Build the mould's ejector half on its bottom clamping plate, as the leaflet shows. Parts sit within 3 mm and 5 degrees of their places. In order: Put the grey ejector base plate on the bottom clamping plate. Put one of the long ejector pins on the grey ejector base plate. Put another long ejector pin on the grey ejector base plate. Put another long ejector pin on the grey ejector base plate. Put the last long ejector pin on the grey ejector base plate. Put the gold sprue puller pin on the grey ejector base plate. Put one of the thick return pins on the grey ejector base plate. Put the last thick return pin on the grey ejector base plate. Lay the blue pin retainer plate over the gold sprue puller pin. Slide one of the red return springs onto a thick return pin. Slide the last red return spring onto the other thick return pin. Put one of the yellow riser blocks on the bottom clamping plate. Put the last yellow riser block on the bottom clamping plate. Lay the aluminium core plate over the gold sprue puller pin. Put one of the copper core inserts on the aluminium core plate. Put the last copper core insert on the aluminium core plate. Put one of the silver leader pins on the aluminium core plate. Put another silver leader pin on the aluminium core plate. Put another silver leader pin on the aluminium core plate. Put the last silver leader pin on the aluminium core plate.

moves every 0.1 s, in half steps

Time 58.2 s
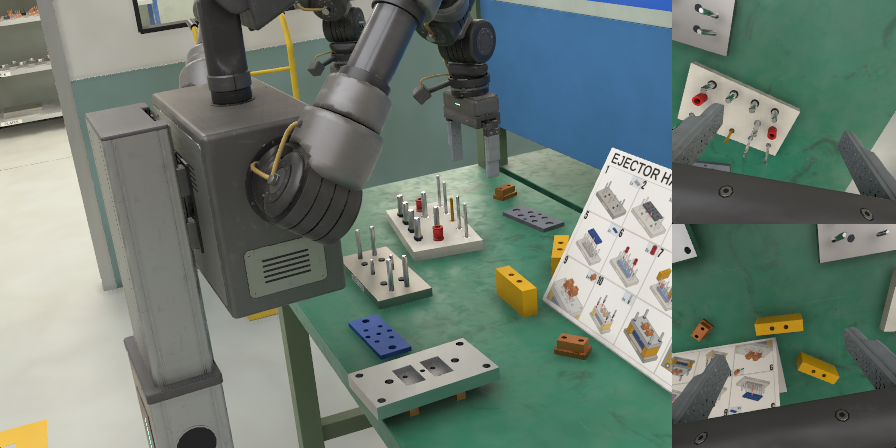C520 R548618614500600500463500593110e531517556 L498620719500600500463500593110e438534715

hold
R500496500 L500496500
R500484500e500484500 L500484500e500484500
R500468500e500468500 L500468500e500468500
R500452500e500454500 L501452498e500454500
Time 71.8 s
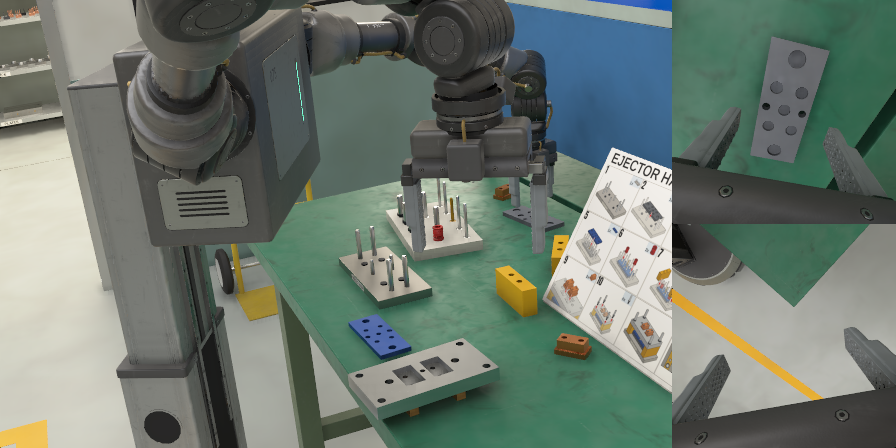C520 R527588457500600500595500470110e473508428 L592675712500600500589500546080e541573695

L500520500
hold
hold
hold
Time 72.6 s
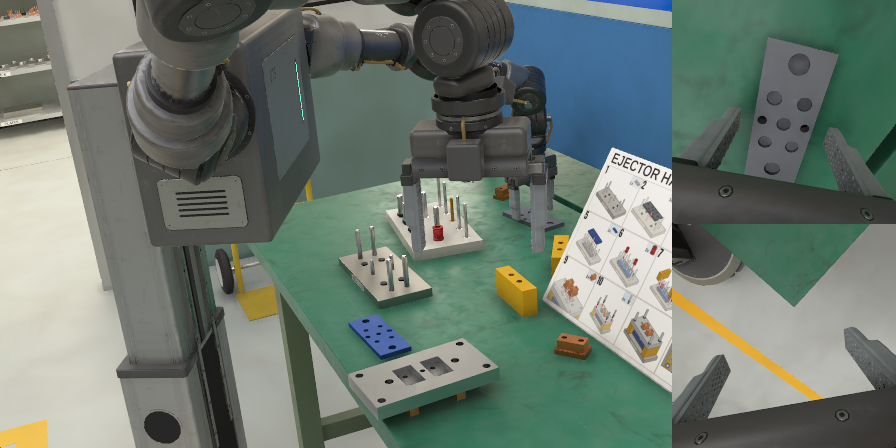C520 R527588457500600500595500470110e473508428 L592682712500600500589500546080e542579692

L500520500
hold
hold
L498500500500500500469
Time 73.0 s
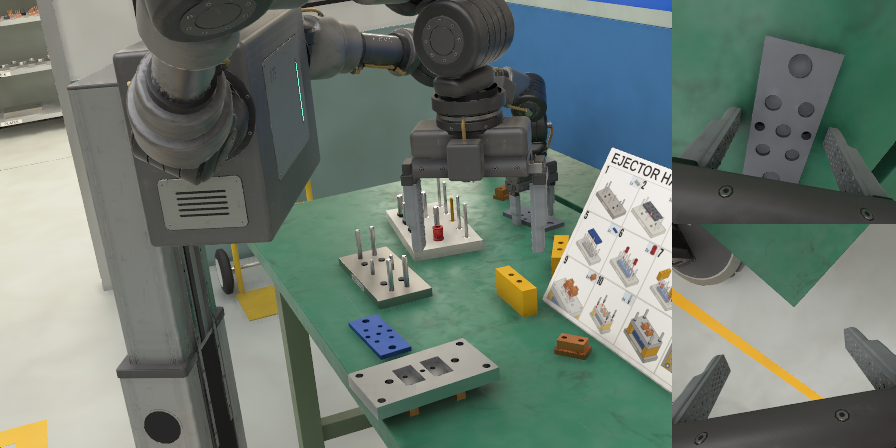C520 R527588457500600500595500470110e473508428 L592685712500600500589500546080e543581690

hold
L500500500
hold
hold
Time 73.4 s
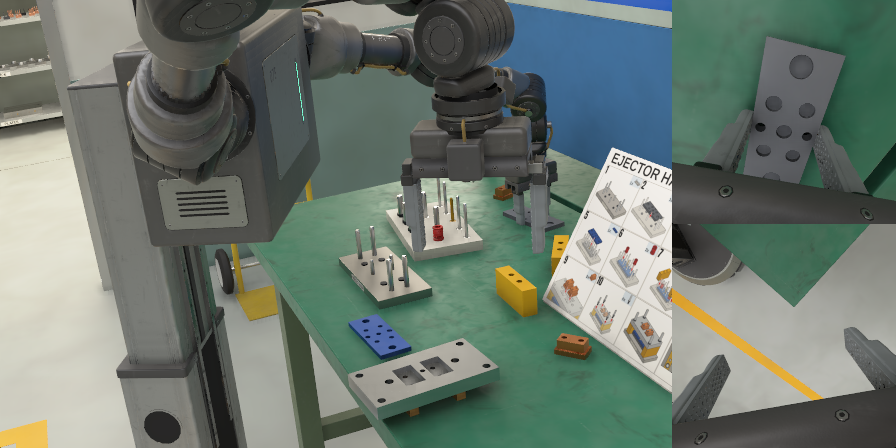C520 R527588457500600500595500470110e473508428 L592685712500600500589500546058e543581690

hold
hold
hold
L492480481
L482464461500504500500
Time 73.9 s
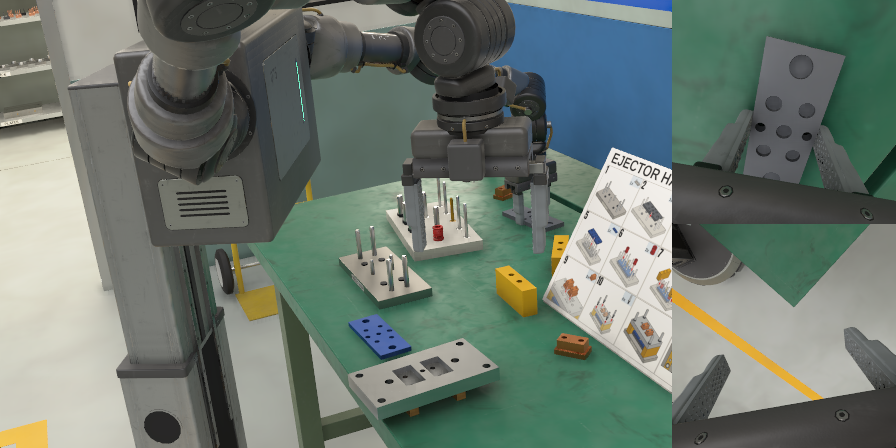C520 R527588457500600500595500470110e473508428 L591683710500600500589500545058e542580691

L473450434500506500500
L461446414500508500500e468442547
L459448402500508500500
L457454400500508500500
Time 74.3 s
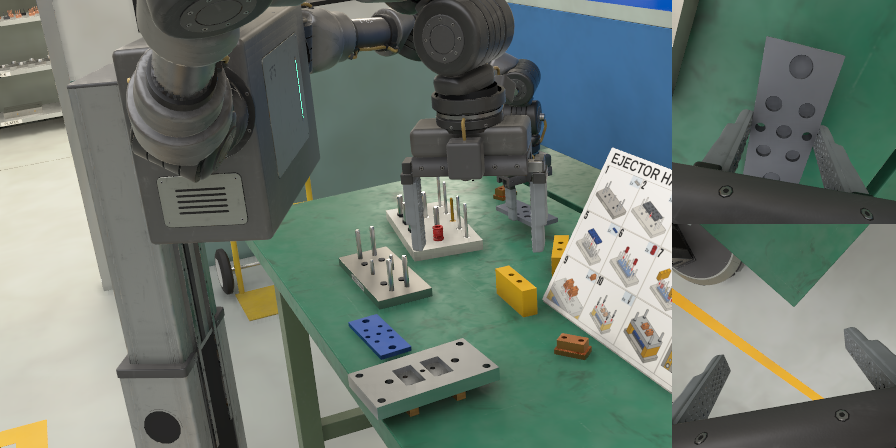C520 R527587457500600500595500470110e473508428 L584674694500600501591499541058e535569701

L459462400498508500500
L459462400498508502500
L457462400498508502500
L457462400498508500500e511482494
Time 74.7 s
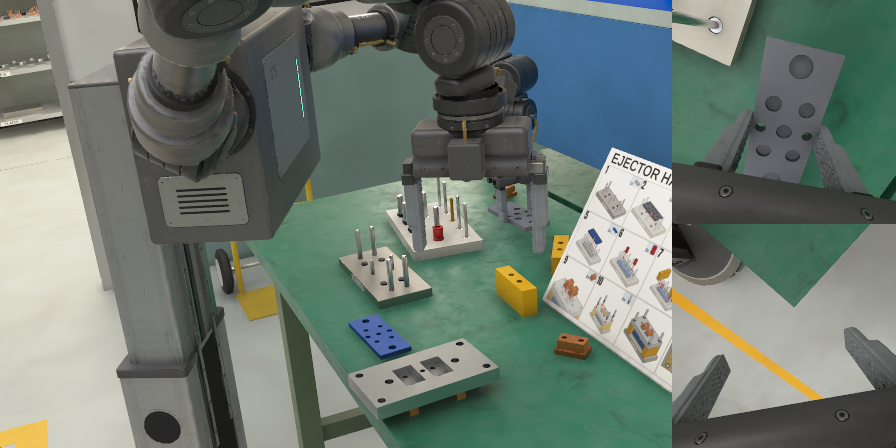C520 R527588457500600500595500470110e473508428 L576668675500600500593500536058e533566703

L457462400498508500500
L462462403500508500500
L469468422500506500500
L477476443
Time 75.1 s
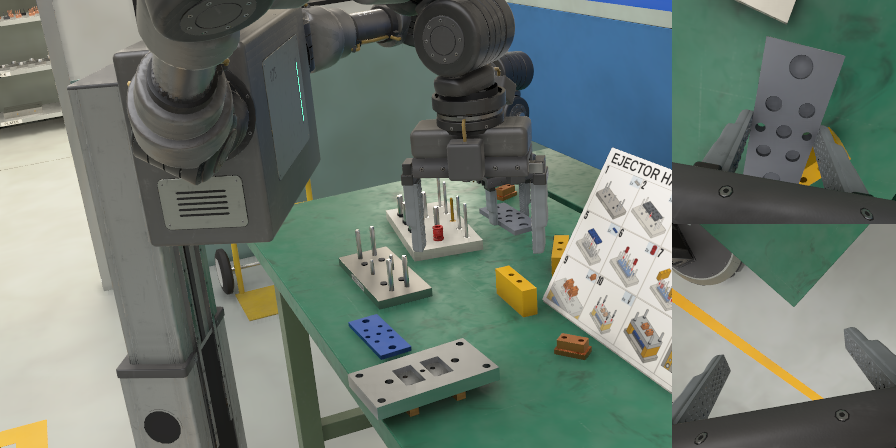C520 R527588457500600500595500470110e473508428 L569661658501600500595499532058e536563700

L487486472498502502500
hold
hold
hold
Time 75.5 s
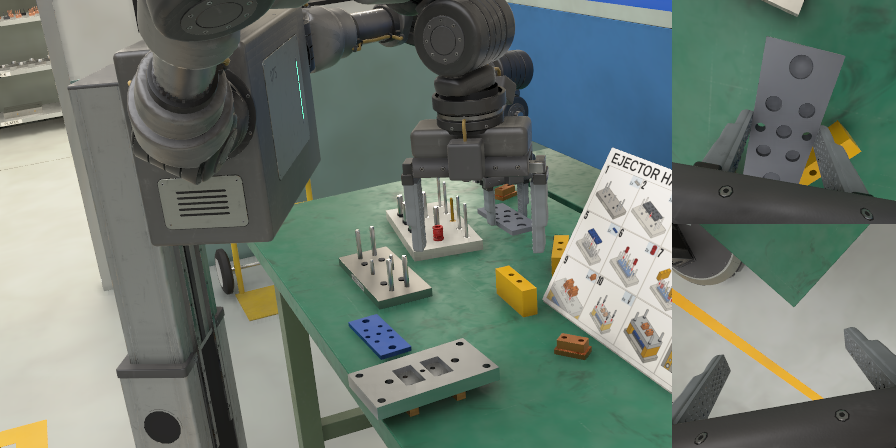C520 R527588457500600500595500470110e473508428 L568661656500600500595500531058e537563699

L498496498
B497500500
B487500500
B472500500
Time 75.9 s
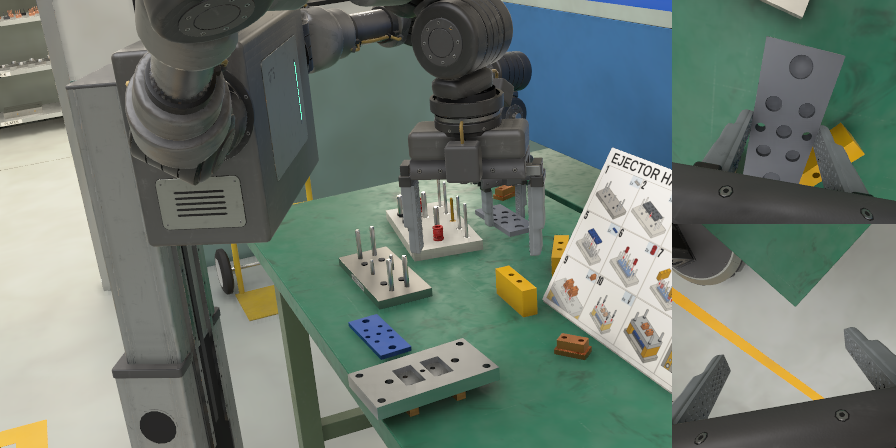C520 R525588457500600500595501470110e471508428 L566661656499600500595501531058e536563700

B458500501
B447500501
B440500501
B437500501
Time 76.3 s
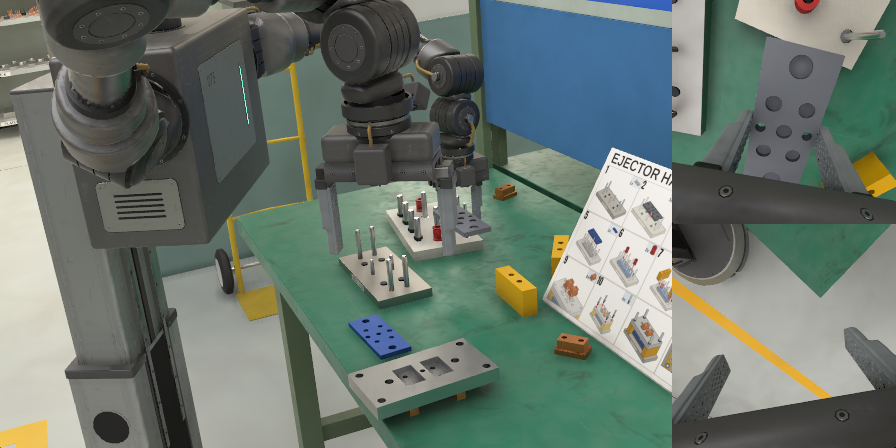C520 R502587462500600500595500470110e451508432 L543660661500600500595500531058e515563703

B438500501
B443500501
B452500500
B464500500
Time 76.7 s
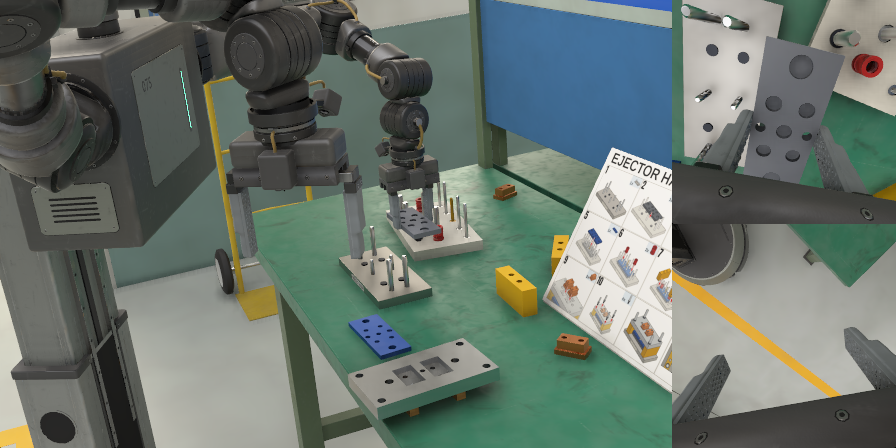C520 R480587466501600500596500470110e428508436 L520660665500600500595500531058e492563708

B479500500
hold
hold
hold
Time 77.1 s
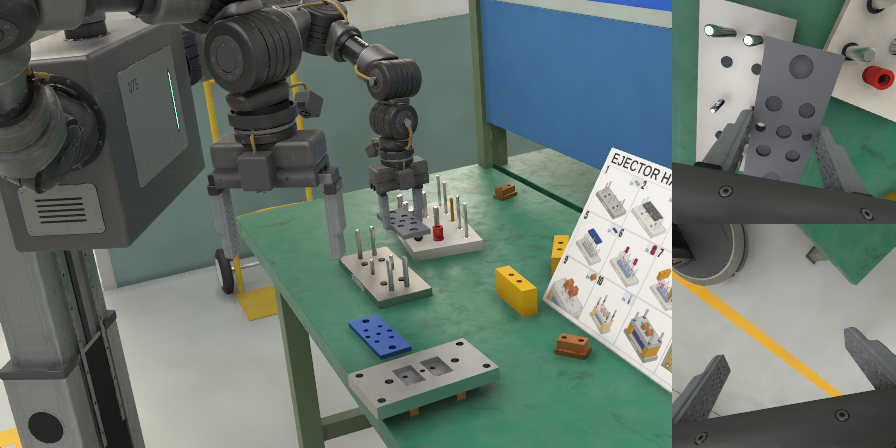C520 R477588466500600500596500470110e423508437 L518661665499600500595501531058e486563709

hold
hold
hold
hold
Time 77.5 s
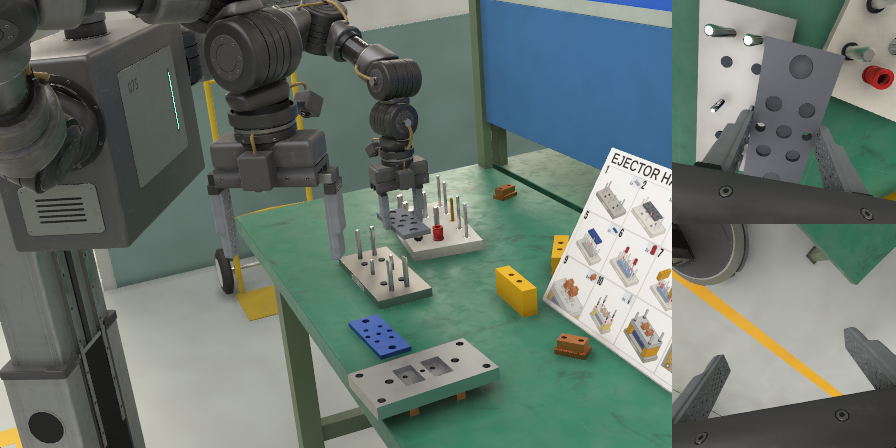C520 R476587466500600500596500470110e423508437 L517660665500600500595500531058e487563709

hold
hold
hold
hold
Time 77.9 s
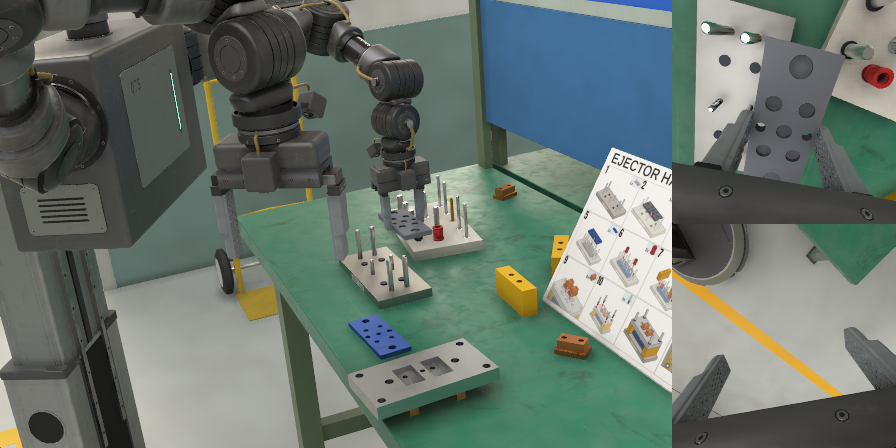C520 R477588466500600500596500470110e423508437 L518661665499600500595501531058e487563709

L479490486
L465488474
L459492467
L466500472
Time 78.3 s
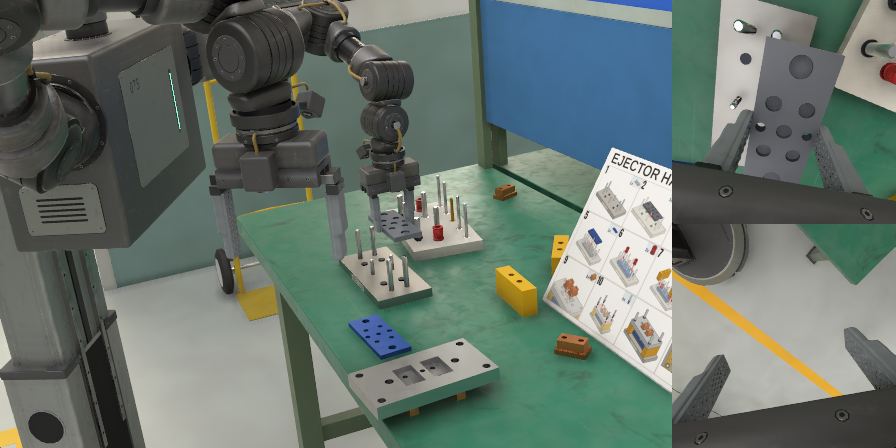C520 R477588466500600500596500470110e423508437 L512660660500600500595500531058e487563708

L476502482
hold
hold
L500496500
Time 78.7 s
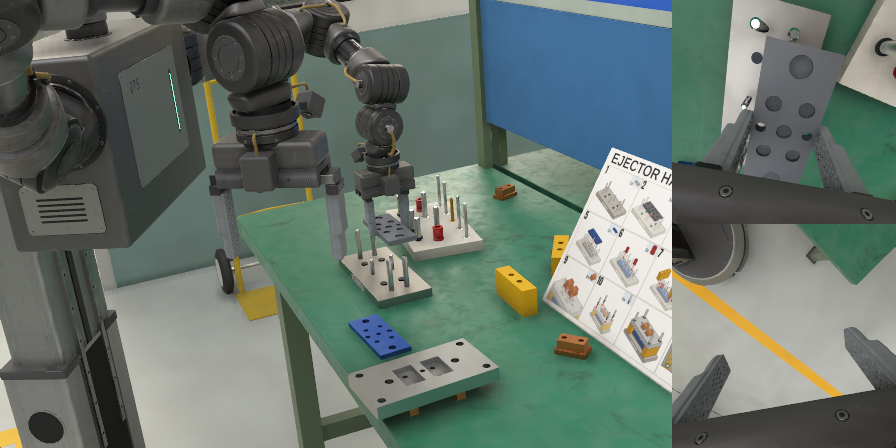C520 R477588466500600500596500470110e423508437 L510661659500600500595501531058e487564708

hold
L493504493
L478516482500502500500
L471534477
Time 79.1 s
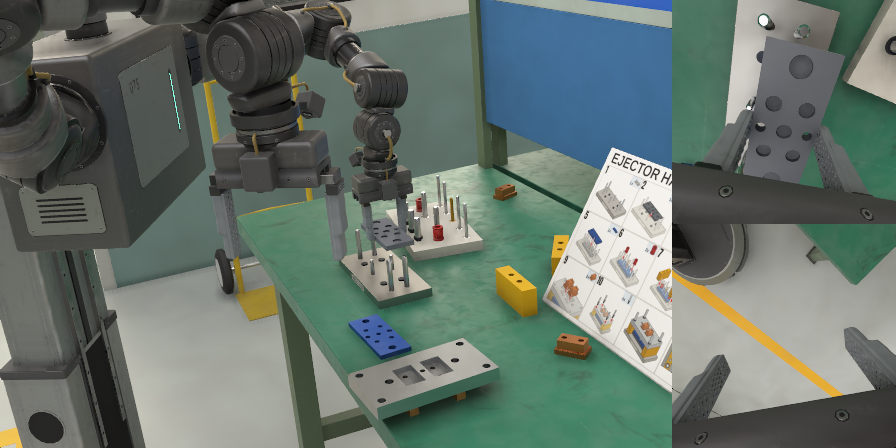C520 R477588466500600500596500470110e423508437 L508663657500600500595501531058e488565707

L473548476
L481548485
L490536492
L498526498
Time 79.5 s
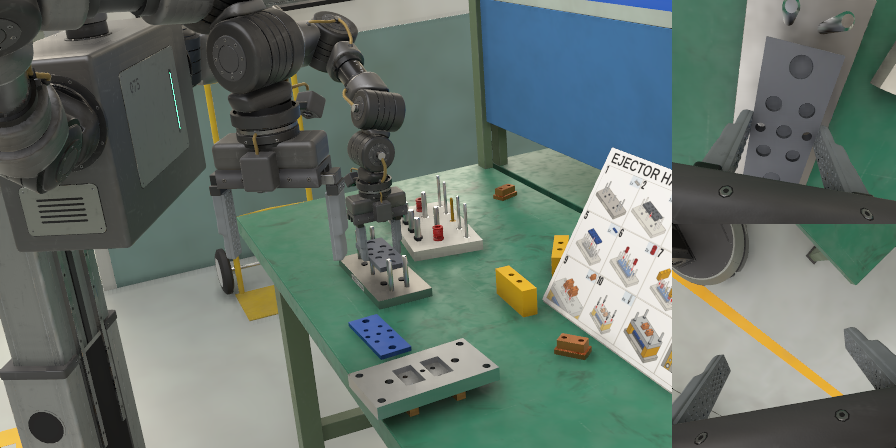C520 R477588466500600500596500470110e423508437 L505672654499600500595501530058e490571705

L498528500
L498532500e503516493
L500530500e503516493
L500518500e503506495
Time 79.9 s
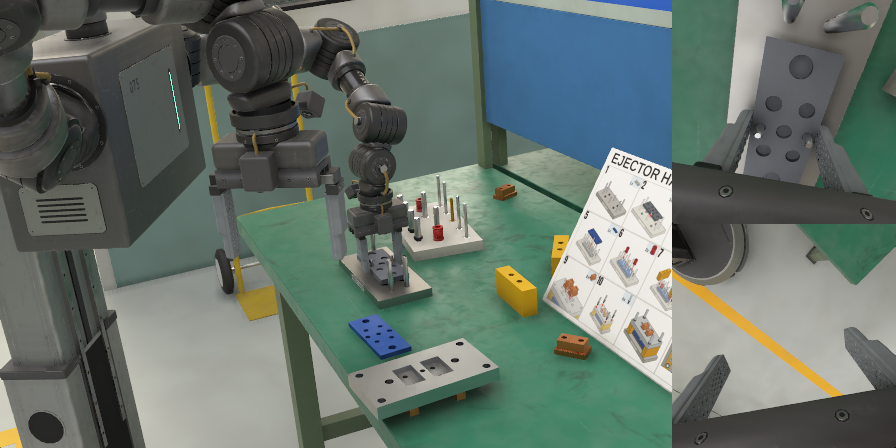C520 R477588466500600500596500470110e423508437 L504679655499600500595501531058e490575703

L498506500
hold
hold
L500496500
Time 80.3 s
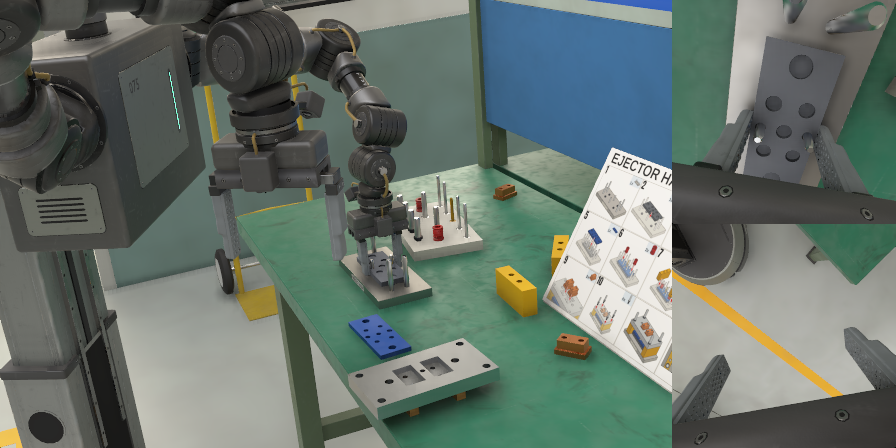C520 R477588466500600500596500470110e423508437 L504679655500600500595501531058e490575703

L500500500500500500512
hold
hold
L500500500
L500496500
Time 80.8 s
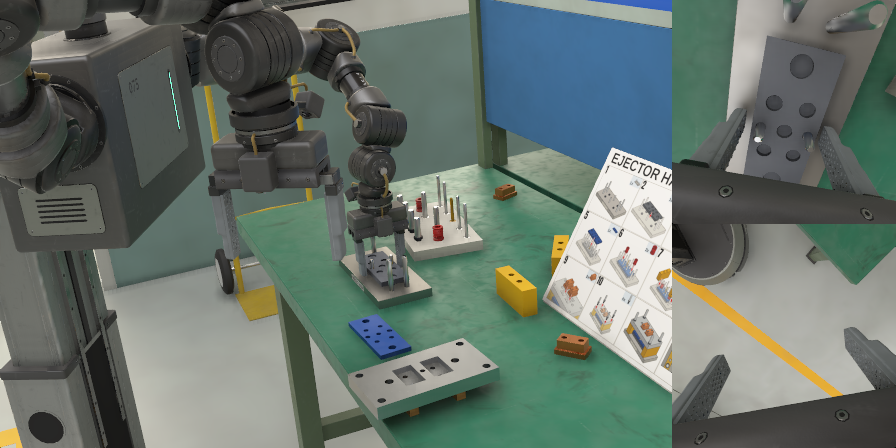C520 R477588466500600500596500470110e423508437 L504679654500600500595500531070e490575703

L500472500
L502444502500500500496
L519420513500502500500
L537416526500504500485
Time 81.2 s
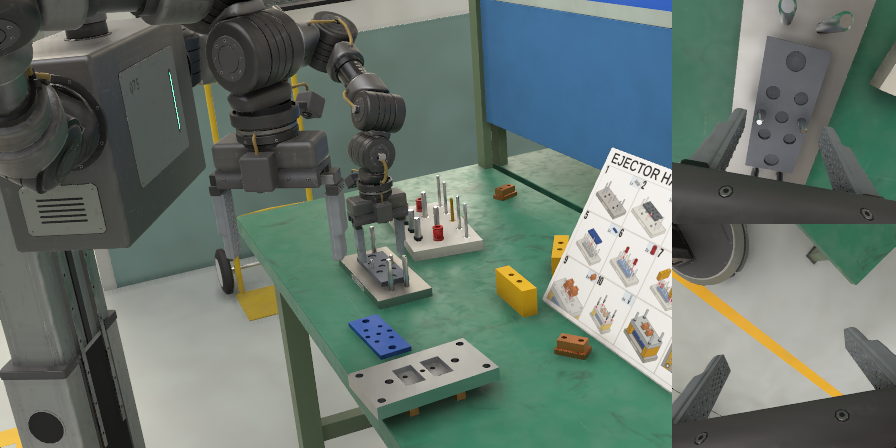C520 R477588466500600500596500470110e423508437 L506670655500600500595500530070e489570705

L565434543500508500500
L583462556500510500489
L595480564500512500500e502478500
L599486565500512500490e512480490
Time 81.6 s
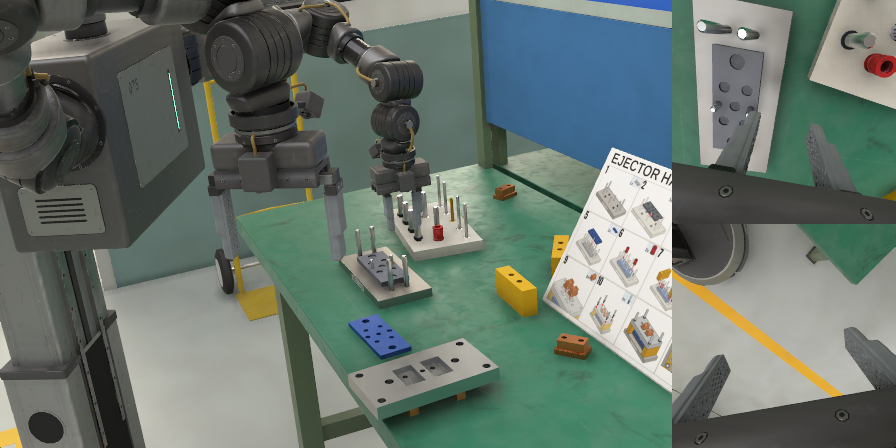C520 R477588466500600500596500470110e423508437 L520661665500600499597500524045e487563708

L597488563502512500500
L597488563502510500491
L597486563502510498500
L593488562500510498495
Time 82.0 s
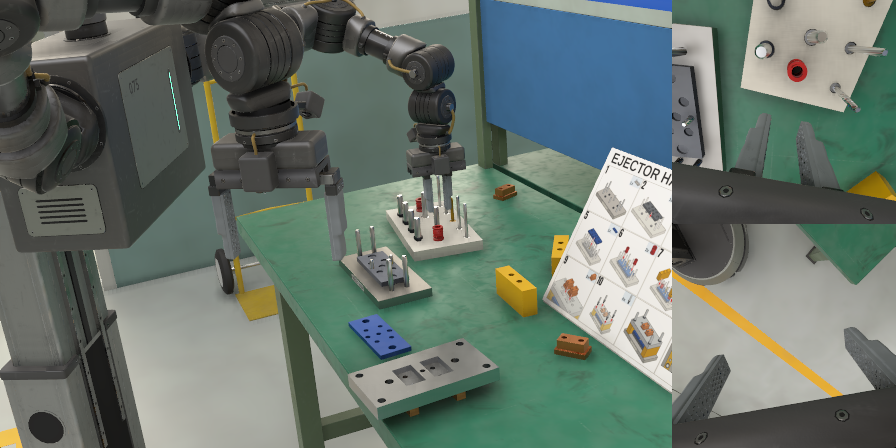C520 R477588466500600500596500470110e423508437 L539658677499600500599501517026e492561703

L576490551500510500500
L556494539502506500500
L530496521
hold
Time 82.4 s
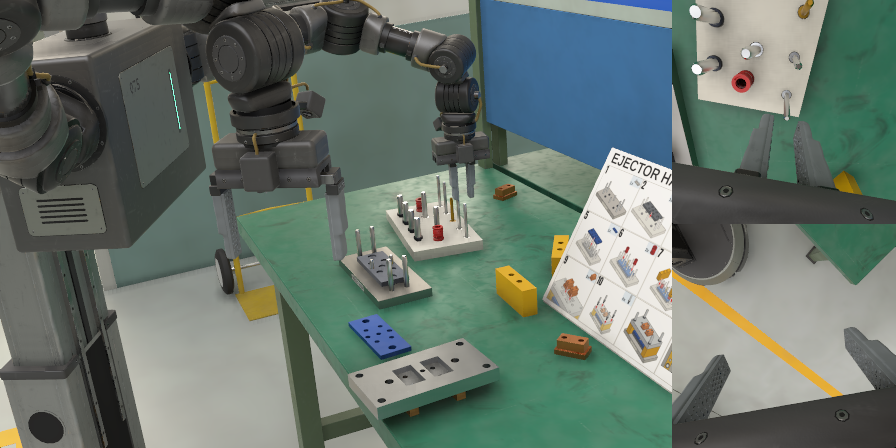C520 R477588466500600500596500470110e423508437 L551657685499600500599501512021e497561697

hold
L500500500
hold
L500500500500502500500
